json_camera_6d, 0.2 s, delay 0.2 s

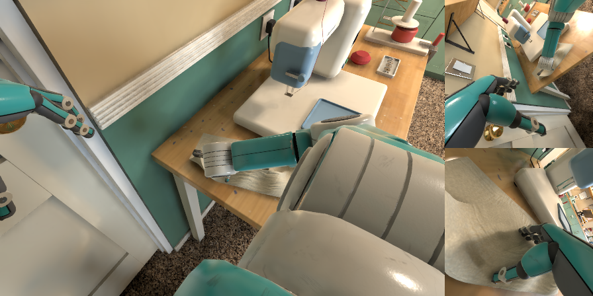R 35 52 575, 1 60 80, 60 -64 48, 63, tips 10 -7 81, 14 70 82, 3 70 83, -8 70 80, -19 68 67. L -134 12 175, 0 61 79, -34 74 -58, 63, tips 10 8 81, 14 -69 82, 3 -70 83, -8 -70 80, -19 -69 68. Head -55 52. Camera 1256, 0 -61 -79
{"right": {"position": [0.035, 0.052, 0.575], "rotation": [-0.803, -0.472, 0.363, 0.596, -0.643, 0.481], "gripper": 0.063, "thumb": [0.010, -0.007, 0.081], "index": [0.014, 0.070, 0.082], "middle": [0.003, 0.070, 0.083], "ring": [-0.008, 0.070, 0.080], "little": [-0.019, 0.068, 0.067]}, "left": {"position": [-0.134, 0.012, 0.175], "rotation": [0.940, 0.270, -0.208, -0.341, 0.741, -0.578], "gripper": 0.063, "thumb": [0.010, 0.008, 0.081], "index": [0.014, -0.069, 0.082], "middle": [0.003, -0.070, 0.083], "ring": [-0.008, -0.070, 0.080], "little": [-0.019, -0.069, 0.068]}, "head": [-0.960, 0.908]}

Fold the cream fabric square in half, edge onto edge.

{"right": {"position": [0.037, 0.071, 0.560], "rotation": [-0.717, -0.552, 0.426, 0.698, -0.574, 0.429], "gripper": 0.063, "thumb": [0.010, -0.008, 0.081], "index": [0.014, 0.070, 0.082], "middle": [0.003, 0.070, 0.083], "ring": [-0.008, 0.070, 0.080], "little": [-0.019, 0.068, 0.067]}, "left": {"position": [-0.134, 0.012, 0.175], "rotation": [0.940, 0.271, -0.208, -0.341, 0.741, -0.578], "gripper": 0.063, "thumb": [0.010, 0.008, 0.081], "index": [0.014, -0.069, 0.082], "middle": [0.003, -0.070, 0.083], "ring": [-0.008, -0.070, 0.080], "little": [-0.019, -0.069, 0.068]}, "head": [-0.962, 0.905]}
